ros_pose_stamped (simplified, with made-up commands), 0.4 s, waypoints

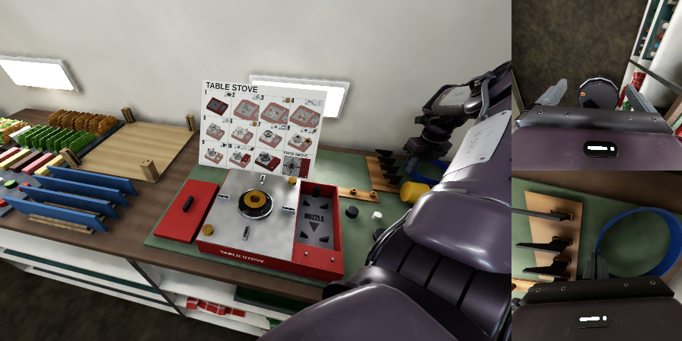R 232 -799 48, 0 0 -100, -55 -83 0, 1. L 354 446 164, 0 0 -100, 71 -71 -1, 110. Base. Head -36 43. Camera 120 -51 538, 59 -43 -68, -59 -81 0
right_pose: {position: {x: 0.2321, y: -0.7991, z: 0.0475}, orientation: {x: -0.957, y: 0.289, z: 0.000, w: 0.002}}
right_gripper: {position: 0.0012}
left_pose: {position: {x: 0.3542, y: 0.4459, z: 0.1635}, orientation: {x: -0.924, y: -0.383, z: 0.002, w: 0.002}}
left_gripper: {position: 0.1100}
base: {forward: 0.0000, left: 0.0000, turn_left: 0.000}
head: {pan: -0.627, tilt: 0.751}

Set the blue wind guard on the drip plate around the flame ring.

right_pose: {position: {x: 0.2489, y: -0.7512, z: 0.1076}, orientation: {x: -0.957, y: 0.290, z: -0.001, w: 0.001}}
right_gripper: {position: 0.0000}
left_pose: {position: {x: 0.3539, y: 0.4466, z: 0.1633}, orientation: {x: -0.924, y: -0.384, z: 0.002, w: 0.002}}
base: {forward: 0.0000, left: 0.0003, turn_left: 0.000}
